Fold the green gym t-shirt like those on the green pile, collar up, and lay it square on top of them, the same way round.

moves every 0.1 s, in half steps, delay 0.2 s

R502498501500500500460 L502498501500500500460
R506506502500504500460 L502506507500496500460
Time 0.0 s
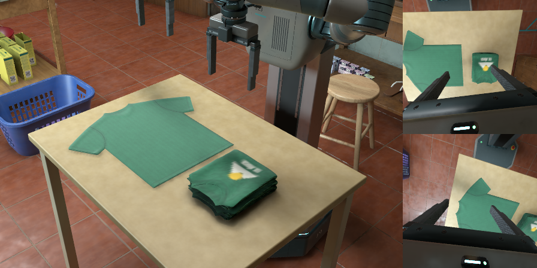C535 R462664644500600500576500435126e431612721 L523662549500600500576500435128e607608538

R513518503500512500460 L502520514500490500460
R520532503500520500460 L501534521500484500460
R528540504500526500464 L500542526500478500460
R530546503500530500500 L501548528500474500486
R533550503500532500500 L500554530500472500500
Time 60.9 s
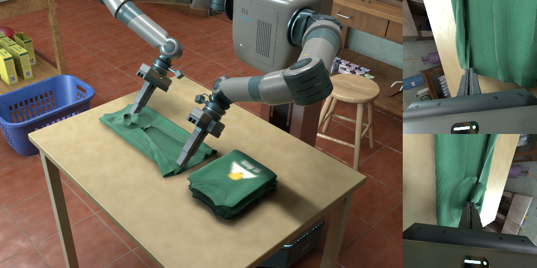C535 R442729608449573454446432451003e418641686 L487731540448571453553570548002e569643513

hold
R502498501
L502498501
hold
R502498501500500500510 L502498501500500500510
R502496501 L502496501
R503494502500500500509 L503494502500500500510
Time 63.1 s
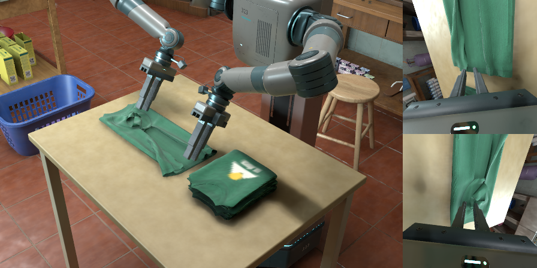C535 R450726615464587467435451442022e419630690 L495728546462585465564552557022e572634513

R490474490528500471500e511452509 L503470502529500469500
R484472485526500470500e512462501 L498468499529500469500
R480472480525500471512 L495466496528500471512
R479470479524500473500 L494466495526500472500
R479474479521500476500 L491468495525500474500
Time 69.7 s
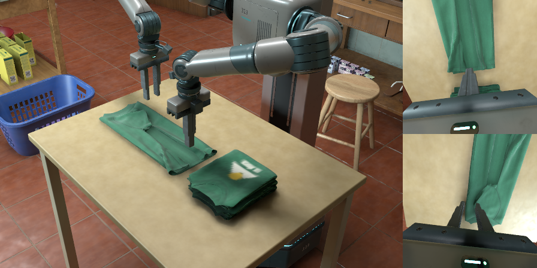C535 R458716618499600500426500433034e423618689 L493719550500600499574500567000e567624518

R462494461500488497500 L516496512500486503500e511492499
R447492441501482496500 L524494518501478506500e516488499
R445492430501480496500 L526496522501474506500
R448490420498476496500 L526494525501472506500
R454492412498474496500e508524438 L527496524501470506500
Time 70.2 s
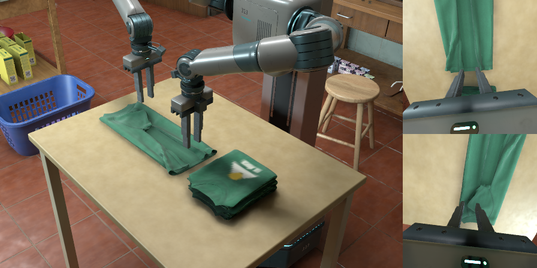C535 R450715609503600501433502426034e423620686 L497718552497600499565502576035e570622517

R462492405498472496500e512524429 L527496524501466506500
R473492401499470494500e517526415 L526498522501464508500
R484492397499468494500 L524498524501462508500
R496494394499466494500 L521498521501460508500
R507496392496466495500 L520500520501460508500
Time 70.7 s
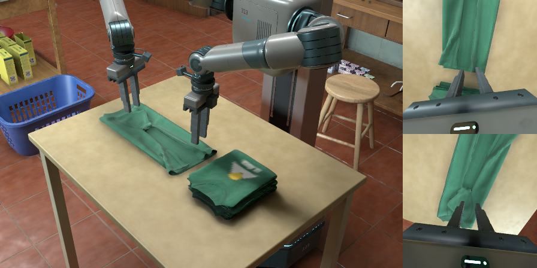C535 R444714591506600502448505415034e425625671 L501718556493600499547505588035e574620517

R519498393496464495500 L518502519501458508500
R529498396498464493500 L517504518500458510500
R538502401498462493500 L514506518500456510500e502498501
R548504405498462493500 L511508516500456510500e496500502
R556506411498462493500 L509510512501456508500e494502501
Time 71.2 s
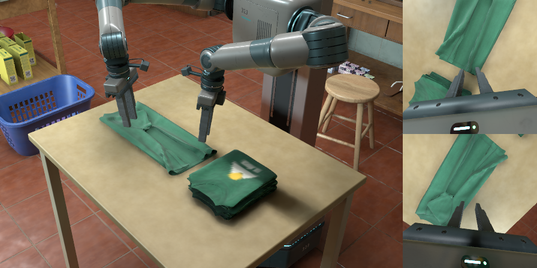C535 R447714568511599503472506404034e433632650 L505719560487599496518507598035e577620516

R562508419498462493500 L507510510501456508500e494508498
R565510426498460493500 L505512509501456508500e491512498
R566514437498460493500 L504514508500456510500e488514499
R567514446498460493500 L501518508500456510500e483516499
R564518456498462493500 L501518506500456510500
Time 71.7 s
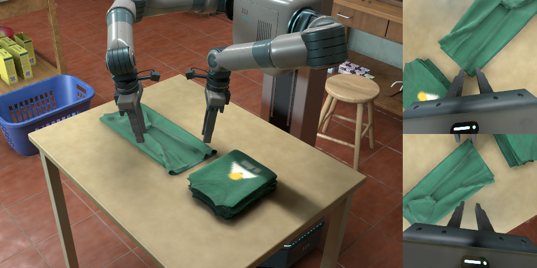C535 R461716550516599507503506400034e446639632 L506722562482598491483506598035e576621516

R562520465498462493500 L499520504501458508500
R556522473498462493500 L499520504501460508500
R554522479499464492500 L499520504501462508500
R547524485500464493500 L498520503500464507500
R543524490499466494500 L498520503500466507500e481520498
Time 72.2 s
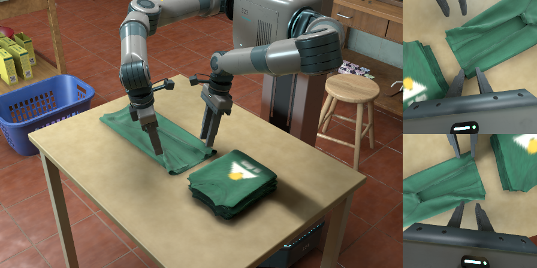C535 R473721543519598511530505405034e457646622 L506726562479597486455503589035e573625516

R536526495499466494500 L500520503500470507500e483520499
R530526500498468493500 L500520503500472507500e483520499
R525526504498470493500 L500518503500474507500
R519526505499472494500 L500516503501476506500
R515524504499474494500 L500510503
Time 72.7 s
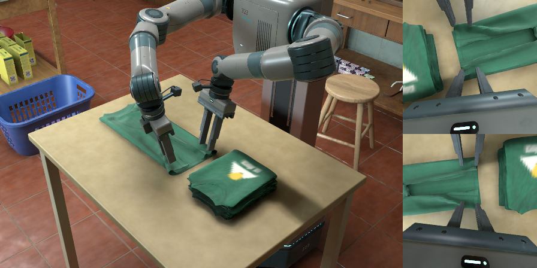C535 R479726542520597515550503413034e463651617 L506731562478596482438501579035e569629516

R512522504499474494500
R509522505499478494500
R504518505500480497500
R502512504
hold
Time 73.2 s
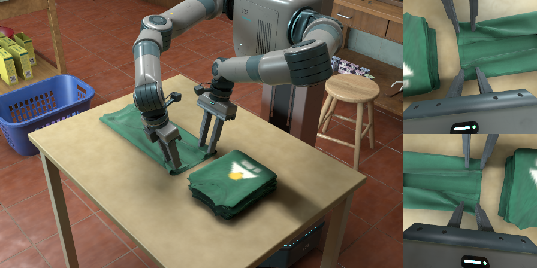C535 R482732542521596518565500424034e467655615 L506732562478596481433500574035e568631516

R500500503500498500500
hold
hold
hold
R498498509 L498498503
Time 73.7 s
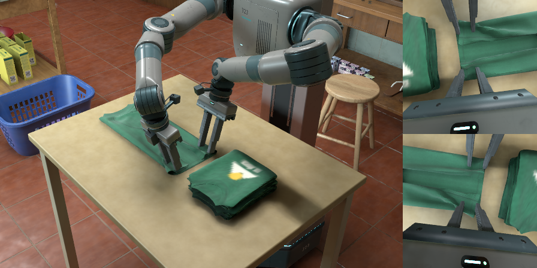C535 R482732542521596519567500426034e468656614 L506732562478596481433500574035e568631516

R496496512 L496498505
R493498515 L495500506498500499500
R495500514497498500500 L495502509
R496502512 L497504508
R497504508 L499504504
L500504503
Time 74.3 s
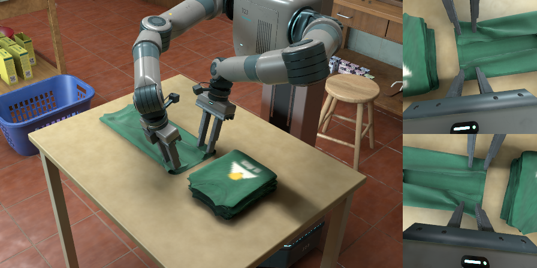C535 R480732544520596518567500426034e464656616 L505733563479596480433500574035e566631516

hold
hold
hold
hold
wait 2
R501498506
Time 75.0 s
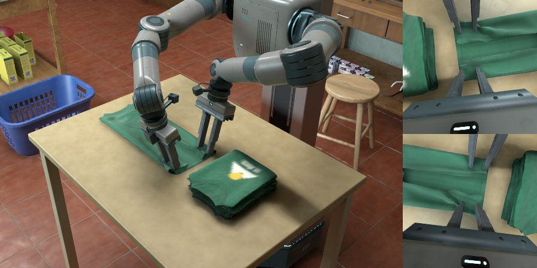C535 R480733544520596518567500426034e464656616 L505733563479596480433500574035e565632516

hold
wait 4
R500502503 L499500502
R502504504 L499502502
R504508505 L499504502
R502508507 L499506502
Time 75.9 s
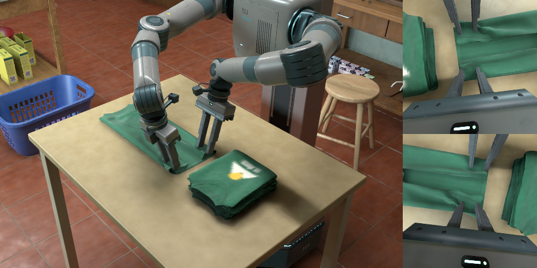C535 R480733544520596518567500426034e464656616 L505733563479596480433500574035e565632516

R502508507 L499506502
R501508506 L499506502
R502508504 L497506500
hold
hold
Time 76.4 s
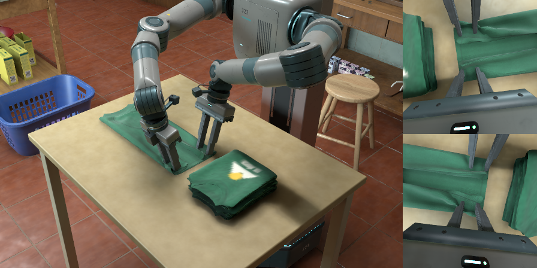C535 R481735544520596518567500426034e463657617 L505734563479596480433500574035e565633516

L499504502500498500497
R501506506
R500506507501500498495 L496504502500500500497
R498504509 L495504504
R498504509500500500494 L496502505497500500494
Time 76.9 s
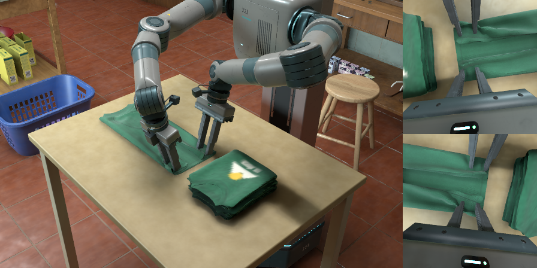C535 R481735544520596518567500426034e463657617 L505735563479596480433500574030e565633516

R498504509 L495504506
R497504508500500500495 L495504506499500502495
R497504508 L494504508500500500500
R497504508501500498495 L495502506500500500495
L494504508
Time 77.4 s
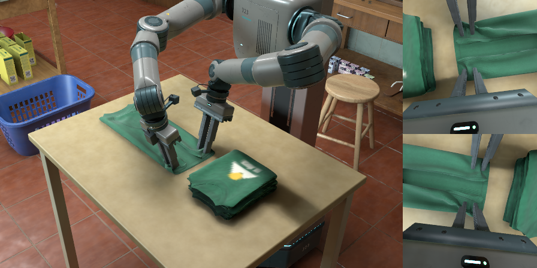C535 R480735545520596518567499426020e462657617 L504735564478596480433501574019e564634516

R497504508500500500495 L495504506500500500496
R497506508 L495504506
R497506508502500501497 L495504506500500500497
R495506509 L494504508
R497504508502500501495 L495504506500500500495
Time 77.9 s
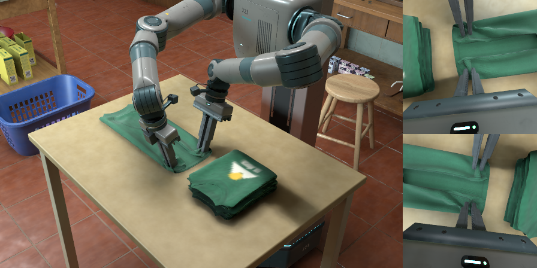C535 R480735546521596518567499426005e461657618 L503735565479596480433500574006e562634517

R497506508 L495504506
hold
hold
hold
hold
R497500508 L496498505
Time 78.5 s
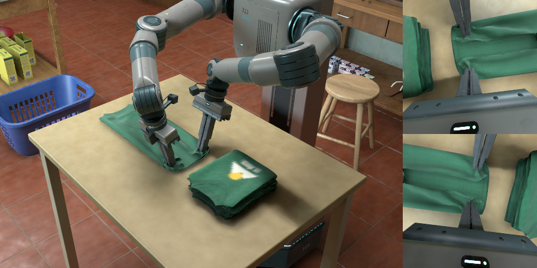C535 R479735546520596518567500426002e461657618 L503735565479596480433501574003e561634517

R495494509501502498500 L495492506502500501500
R493486512 L493484510
R492476514 L493476512
R491466515 L491466515498500499500
R489460517498500499500 L489460517
R487456520497500498500 L486456522498500496500
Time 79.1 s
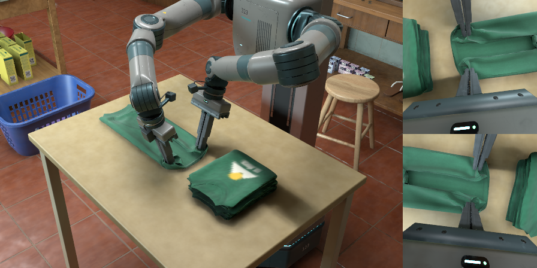C535 R478731548521596518567500425002e459655620 L501731567478596480433500574003e561632518

R482452524 L483452525e477458523
R479450527497500498500 L479448527497500498500
R477446530498500496500 L477446530497500498500
R476446532496500495500 L476444532495500496500
R473446535 L473446535
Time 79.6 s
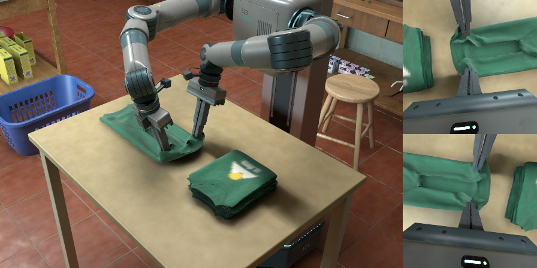C535 R474722552522596516567497426002e452649625 L497722571480596479433503574003e556623523

R472448539495500496500 L471446538495500496500
R470448542 L468448541
R469450544495500496500 L466448544495500496500
R467452546 L463452545495500496500e453464547
R466458547496500495500 L460456545494500498500e451464551
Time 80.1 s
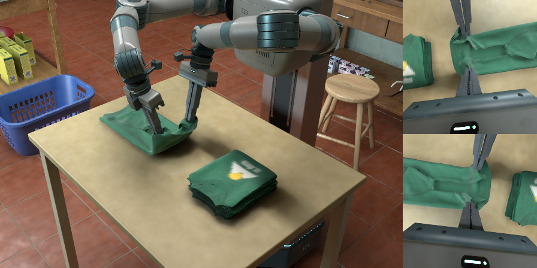C535 R468712559524596514567494426002e443643635 L491711578482595476433506574003e548615530

R466462547496500495500 L459460547494500498500
R465466549496500495500 L461464548494500498500
R465470549496500495500 L459468549494500498500
R465476549495500496500 L461476548495500496500
R465482549494500495500e466494554 L459482547495500496500
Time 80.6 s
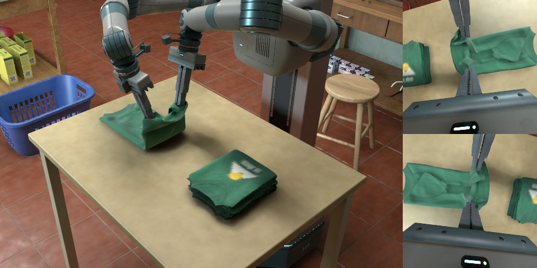C535 R461704569528595511566489426002e435639646 L483703588485595472433511574003e538608541

R465488546494500495500 L460488545492502497500
R465494546495500494500 L461494544492502497500
R466502544495500494500 L463502545492502497500
R469508544495500494500 L463508545492500497500
R467514543495500494500 L464516543492500497500
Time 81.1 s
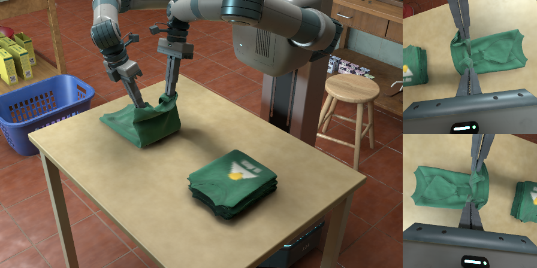C535 R452702579531595507566483426002e428639658 L473701598487594468434517573003e527607553

R468518541494500495500 L465520542492500497500e448514561
R468522541494500495500 L465524542494500495500
R469526540494500495500 L467528540494500495500
R469530540495500494500 L467532540492500497500
R468534538495500494500 L467536540492500497500
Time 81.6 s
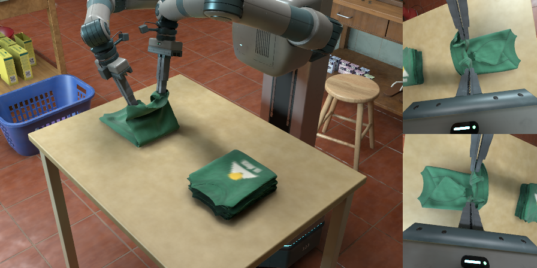C535 R446706587535594503565478427002e422643670 L467705606491593463435522572003e516610565

R469536537494500495500 L467538540492502497500
R469538537494500495500 L468540538492502497500
R469538537494500495500e487526543 L469540537492502497500
R471538538494500495500 L469540537494500498500
R472536536494500495500 L472538536494500498500
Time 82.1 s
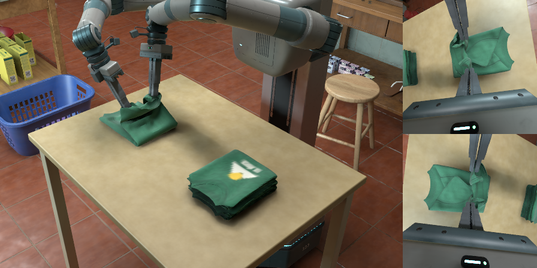C535 R439714594539592499564472428002e418650680 L459713614493591458436528571003e507617578

R474536533495500496500 L472536534494500498500
R475532529495500496500 L476534532
R478530526497500498500 L478532529497502498500e474548533
R483526522497500498500 L482528524497502498500e478550526
R485522519 L485524519e480550520
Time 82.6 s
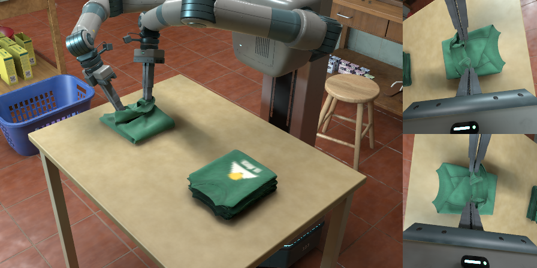C535 R433722602542591495563467430002e416655688 L452722621496589455437532570003e501625588

R491516515498500499500 L490518513497500500500e486538515
R494510511 L494510511
R499504504
L500500503
hold
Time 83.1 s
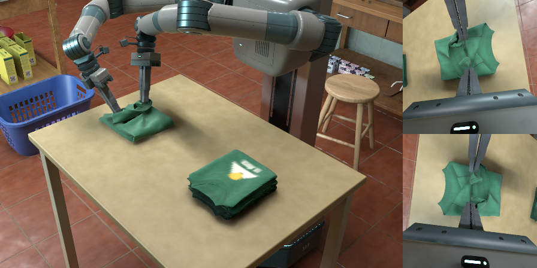C535 R430726604543590495563466430002e416657691 L450725624496589454437533570003e498631591

hold
L503498500498500499500
L503498500
R504498498
hold
hold
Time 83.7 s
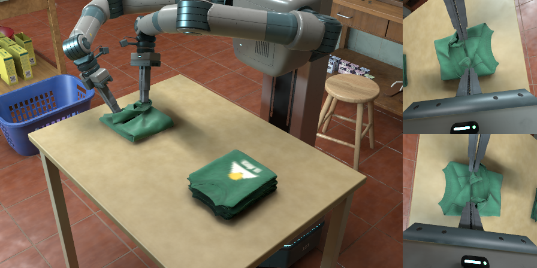C535 R430726604543590495563466430002e416657691 L450725624496588453437534570003e498632592

hold
hold
R503496500498500499512 L503496500500500500511
R503494500497500500526 L503496500500500500525
hold
L503496500
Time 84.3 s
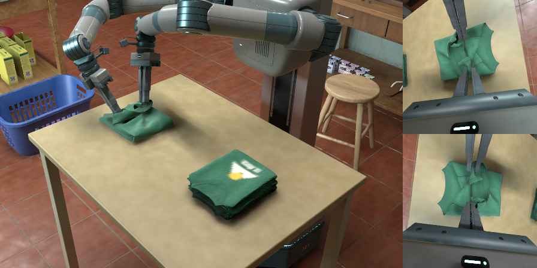C535 R431725604543590494563466430028e416657691 L450725624496588453437534570028e498632592

R503496500
hold
R500496503 L500496503502500501500
R499494504502500501500 L499494504503500502500
R495490509505500504500 L494490508504500505500
R494486511505500506500 L493486510505500506500
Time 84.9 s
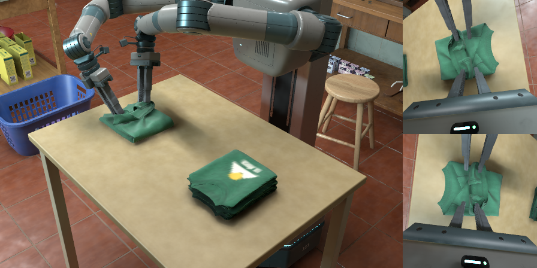C535 R430725604542590494563466430028e416657692 L450725624496589454437533570028e498631591

R493480512507500508500 L491482511507500508500
R492476514508500509500 L493478512508500509500
R493472510511500509500 L495474509511500509500
R495468506513500510500 L498470506513500510500
R501464498515500509500 L501464498513500510500
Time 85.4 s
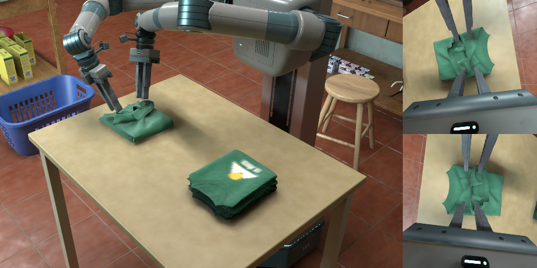C535 R428721606538593498564472429028e416653691 L448722626491590458435527571028e499629589

R506460492515498509500 L506460492513500510500
R513458483515498509500 L513458487514500508500
R519460479515498507500 L517460478515500507500
R523462470514500508500 L523464470515500507500
R527468465514500508500 L527468465515498507500
